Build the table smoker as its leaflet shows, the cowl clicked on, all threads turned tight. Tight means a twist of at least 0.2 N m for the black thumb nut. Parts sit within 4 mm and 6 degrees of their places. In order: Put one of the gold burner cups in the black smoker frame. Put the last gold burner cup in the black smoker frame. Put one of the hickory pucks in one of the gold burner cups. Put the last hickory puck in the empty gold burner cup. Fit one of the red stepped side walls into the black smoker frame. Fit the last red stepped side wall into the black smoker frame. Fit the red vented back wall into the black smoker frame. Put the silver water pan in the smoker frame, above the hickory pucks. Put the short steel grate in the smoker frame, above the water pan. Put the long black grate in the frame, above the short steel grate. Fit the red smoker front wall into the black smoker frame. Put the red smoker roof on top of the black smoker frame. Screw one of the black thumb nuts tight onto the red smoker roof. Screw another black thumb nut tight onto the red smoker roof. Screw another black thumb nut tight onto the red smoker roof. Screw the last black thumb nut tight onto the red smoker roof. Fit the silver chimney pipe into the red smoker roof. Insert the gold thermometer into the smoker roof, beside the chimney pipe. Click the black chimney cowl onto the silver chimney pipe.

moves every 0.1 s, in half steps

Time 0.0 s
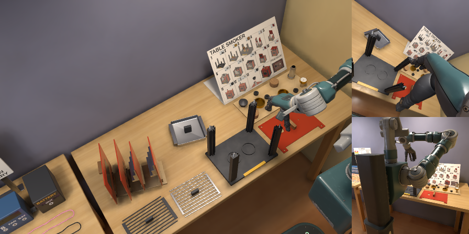C554 R570779443500600500454500589096t515488623i521606624m504606625r487607622l472604602e650736466

R498500497
R498496497
R501486497e501488502
R501472497e501474502
R500460496e501462502
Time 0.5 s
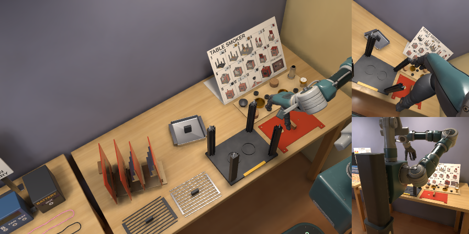C554 R570776443500600499454500589096t515488623i521606624m504606625r487607622l472604602e650734466

R498452497e502456499
R498444497e502452499
R498446497e502454499
R500456496e501458502
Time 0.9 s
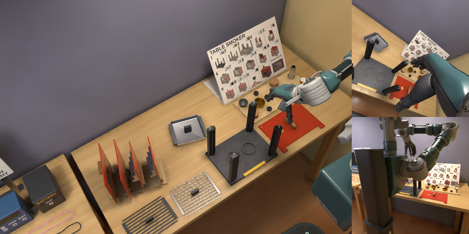C554 R570765443500600499454500589096t515488623i521606624m504606625r487607622l472604602e650724466

R501458497e501458502
R501456497e501458502
R498456497e501458502
R498458497e500458500
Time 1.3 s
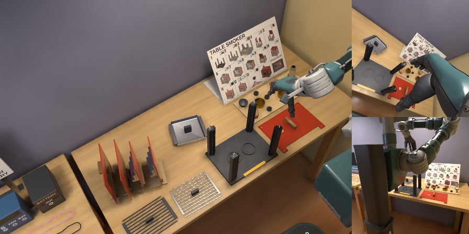C554 R570756443500600499454500589096t515488623i521606624m504606625r487607622l472604602e650715466

R498456497e501458502
R500456496e501458502
R500456496e501458502
R501458497e501458502
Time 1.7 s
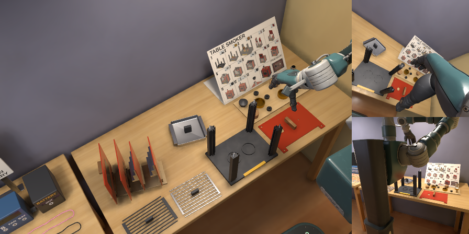C554 R570747443500600499454500589096t515488623i521606624m504606625r487607622l472604602e650705466

R499462498e501458502
R498472497e500464504
R498486497
R500496496
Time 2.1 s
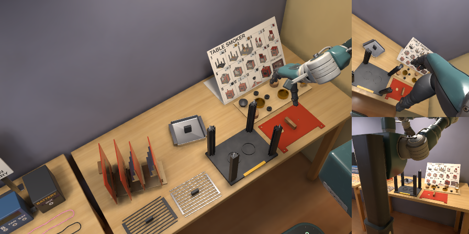C554 R570741443500600499454500589096t515488623i521606624m504606625r487607622l472604602e650698467

hold
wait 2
R498498497
hold
Ri501500500r500487501l500497502
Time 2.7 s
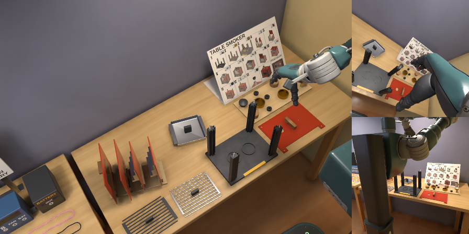C554 R570741443500600499454500589096t515488623i521606624m504606625r487607622l472604602e650698466

Ri502500500m501500500r500460494l502476507
Rm502500500r502439468l506444494
Ri502500500m502500500r503449451l507439465
Rr502475453l504462454
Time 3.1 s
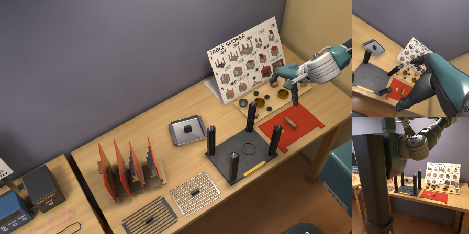C554 R570741443500600499454500589096t515488623i523605624m506606625r489545593l477549597e650698466

Rr501495474l501490464
Rl500500488
Rl501500498
Rr500500499l501500498 B504500501
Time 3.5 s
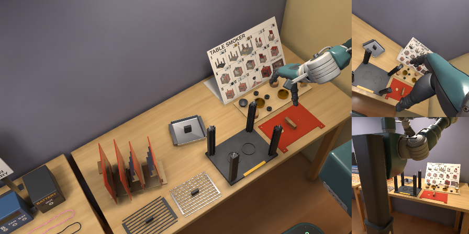C554 R570741443500600499454500589096t515488623i524605624m506606625r490540567l478538563e650698466

Rl500501497 B512500503
Rl500501497 B523500506
B534501509
B542501512
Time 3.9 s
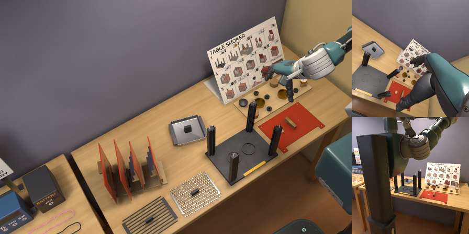C554 R565740449500600500453500588096t515488623i524605624m506606625r490540566l478539560e645699474

B547501513
B548501513
B546502512
B542501511
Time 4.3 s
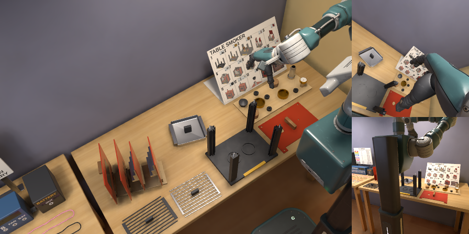C554 R552741465500600499449501586096t515488623i524605624m506606625r490540566l478539559e631698492

B535501509
B526501507
B515501504
hold
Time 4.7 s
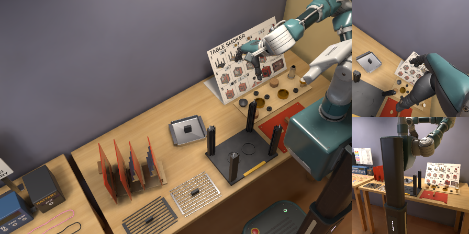C554 R544741474500600499448501585096t515488623i524605624m506606625r490540566l478539559e622698502

hold
hold
hold
hold
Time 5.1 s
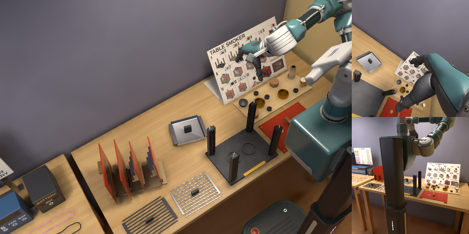C554 R545740472500600500448500585096t515488623i524605624m506606625r490540566l478539559e623698502

hold
hold
hold
R509500511500498500500t500502500i500496501m500498500
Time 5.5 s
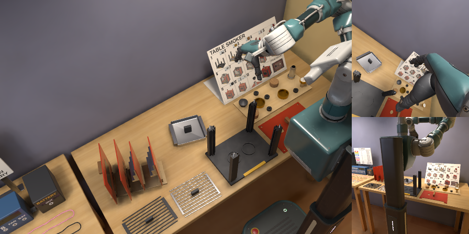C554 R544741473500600499448500585096t515488623i524605624m506606625r490540566l478539559e622698502

R519500533500494500500t500507501i500490501m500493500
R531502556500492500500t500511501i500486501m500488500
R541502571500490500500t500514501i500489500m500488500
R547508581500488500500t500505500i500496500m500490500
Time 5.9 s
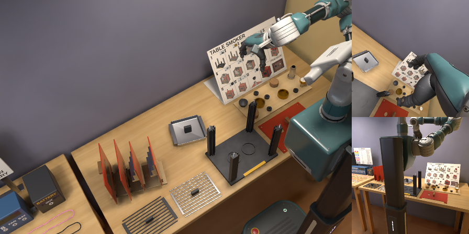C554 R550741484500600499443501582079t515499624i524591626m506595625r490540566l478539559e634705507

R549512588500486500500t500505500i500498500m500495500
R549522588502486499500t500504500i500498500m500498500e594558514
R549530588503488501500t500512501i500494500m500496500r500501498l501500498
R545544583503488501500t500503500i500499500m500498500r500500499l501500500
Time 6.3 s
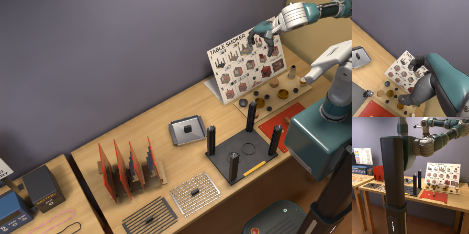C554 R561746503500600499435501576068t515506625i524588626m506590625r490540566l479539559e653717510

R543554579500486500500t500498500i500501500m500499500r500500501
R539568572500486500500m500501500r500500501l500500501
R535578563501486502500
R528588548501486502500e557554485
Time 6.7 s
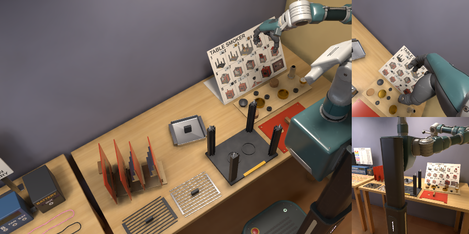C554 R570760519500600499428501569069t515505625i524589626m506589625r490540566l479539559e667731510

R523594540502488499500e548548486
R517602530502488499500e537546488
R511606521501486502500e530544488
R508608512501486502500
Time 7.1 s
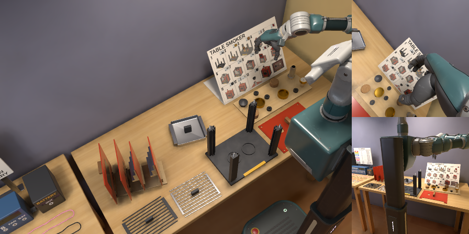C554 R574781526500600500421500562070t515504625i524589626m506589625r490540566l479539559e675740507

R506608506500486500500
R503608501500488500500
R499610498501488502500
R498610497501486502500
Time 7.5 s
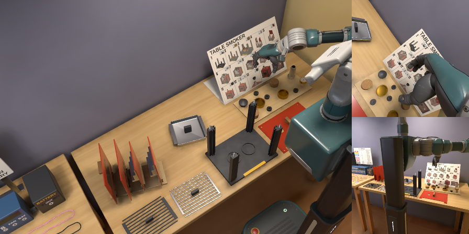C554 R574804528500600500416500554070t515504625i524589626m506589625r490540566l479539559e677749506

R498610497500486500500e497530502
R498608497500486500500e489528505
R499608498501488502500e484532505
R501608497501488502500
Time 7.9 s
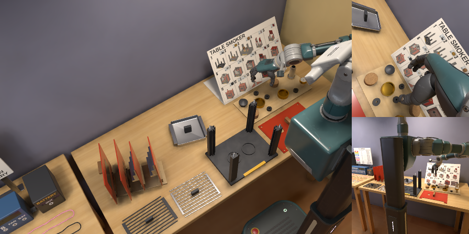C554 R574827528500600499411501545070t515504625i524589626m506589625r490540566l479539559e674755507

R500604496501488502500
R498590497503490501500
R498574497503492501500
R501552497500496500500
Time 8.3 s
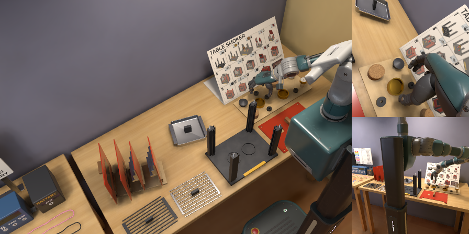C554 R574847528500600500408500538070t515504625i524589626m506589625r490540566l479539559e670763508

R501534497
R499516498
hold
hold
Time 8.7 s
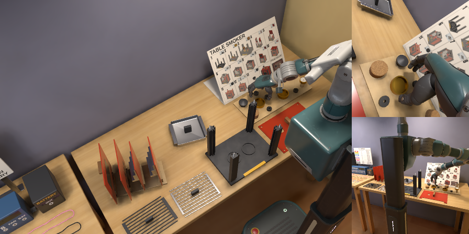C554 R574852528500600500407500538070t515504625i524589626m506589625r490540566l479539559e669766509

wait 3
R500498496
hold
R500498496
hold
hold
R502512499
R504528500
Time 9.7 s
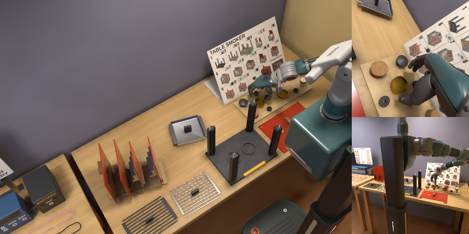C554 R575852527500600500407500538070t515504625i524589626m506589625r490540566l479539559e669766508

R505544497
R504548495
R501542497
R501530497
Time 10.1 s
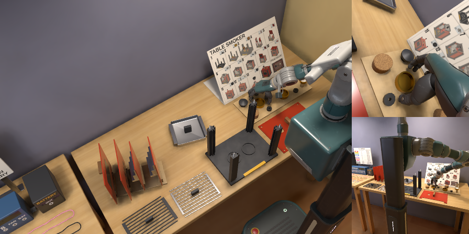C554 R576862528500600500407500538070t515504625i524589626m506589625r490540566l479539559e667771508

R501516497
R501504497
hold
hold
Rt500505500i500495500m500494500
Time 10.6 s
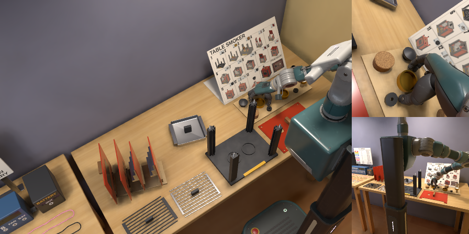C554 R576864527500600500407500538070t515504625i524589626m506589625r490540566l479539559e667772508

Rt500510500i500490500m500489500
Rt500511500i500489500m500488500
Rt500509500i500496500m500495500
Rt500499500m501500500
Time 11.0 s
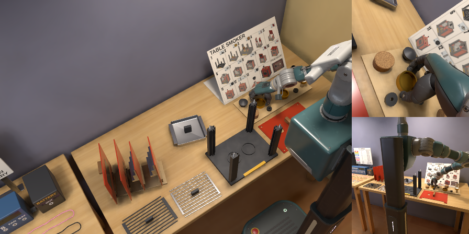C554 R576864527500600500407500538053t515512625i524580626m506580626r490540566l479539559e667772508

Rt501514498i499494499m500493498r500500499l500500499
Rt502530493i498485497m500484495r500500497l500500497
Rt503541487i498479495m499479493l501500497
R498488497t502536490i498482497m500481495r500500497e500486504
R499468498t502534491i499481497m500480495r500500497l501501498
R499442498501506502500t502528493i499484497m500483496l501501498
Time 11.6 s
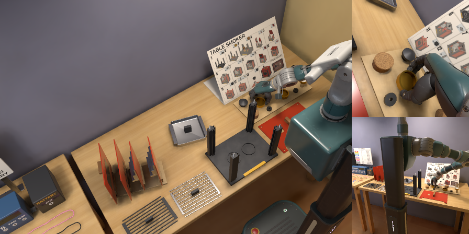C554 R576861528500600500407500538048t515515624i524578625m506579625r490540562l479539556e667770508

R500422496500518500500t501522495i499488498m500487497r500500497l500500498
R498406494500528500500t501516497i498491499m500490498r500500497l500500498
R497394492500534500500t501512499i499494500m500492499l500500498
R496390486500538500500t500509499i499496500m500494499r500501497l500501498e515470498
